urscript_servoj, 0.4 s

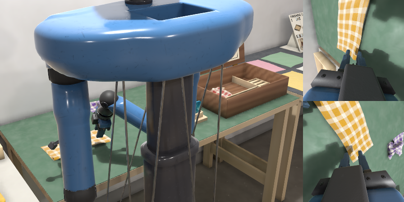R joints -38 -7 125 -18 -95 -40, 417 -38 871, 49 -1 -87, 83 -30 47, 30. L joints -25 -23 131 -16 -72 -65, 407 126 854, 64 -1 -77, -77 1 -64, 23. Torso joints 648. Base. Camera -866 615 1678, 73 -54 -42, -59 -80 -1
servoj([-0.6670, -0.1195, 2.1888, -0.3129, -1.6541, -0.6942]) # right
rq_move(174) # right
servoj([-0.4403, -0.4039, 2.2882, -0.2812, -1.2530, -1.1413]) # left
rq_move(193) # left
set_torso([0.648])
set_base([0.000, 0.000, 0.0000])

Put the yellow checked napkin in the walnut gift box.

servoj([-0.6363, -0.0023, 2.1174, -0.2629, -1.7906, -0.5017]) # right
rq_move(152) # right
servoj([-0.3579, -0.3368, 2.3242, -0.1987, -1.4065, -1.2509]) # left
rq_move(182) # left
